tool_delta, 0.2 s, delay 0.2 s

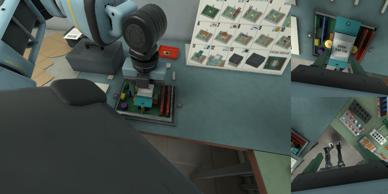R 306 83 -28, 0 100 0, 73 0 -69, 110. L -2 323 250, -1 100 0, 99 1 -16, 66. Base. Head 43 54. Camera 399, 0 81 59, 100 0 0

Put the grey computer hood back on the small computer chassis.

R500500500 L500500496500501500504 B500500500
